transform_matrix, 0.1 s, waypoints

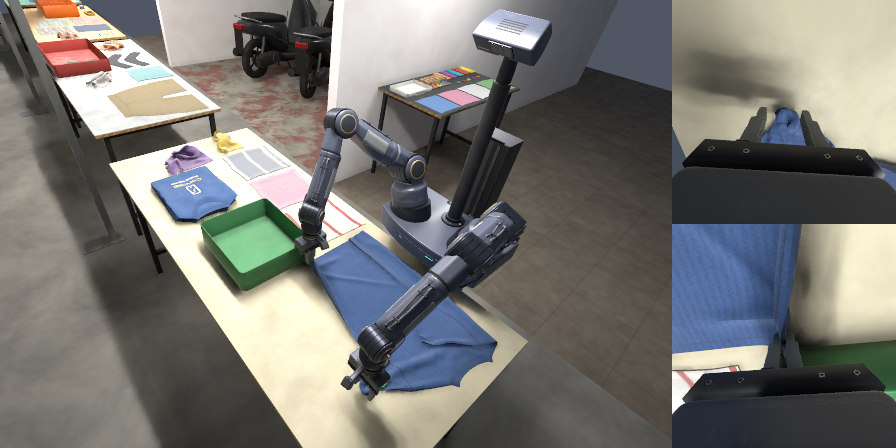R 480 -243 46, 0 0 -100, 100 0 0, 5. L 652 242 50, 0 0 -100, 0 -100 0, 49. Base. Camera 1080 519 1045, -52 -56 -64, -77 63 8
right matrix: 0.001 1.000 0.003 0.480 1.000 -0.001 0.000 -0.243 0.000 0.003 -1.000 0.046; gripper: 0.005
left matrix: 1.000 0.003 -0.001 0.652 0.003 -1.000 0.001 0.242 -0.001 -0.001 -1.000 0.050; gripper: 0.049
base: 0.000 0.000 0.000

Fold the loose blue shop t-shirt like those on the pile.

right matrix: 0.015 1.000 -0.002 0.480 1.000 -0.015 0.003 -0.244 0.003 -0.002 -1.000 0.046; gripper: 0.004
left matrix: 1.000 -0.004 0.000 0.652 -0.004 -1.000 -0.001 0.242 0.000 0.001 -1.000 0.040
base: 0.000 0.001 0.000
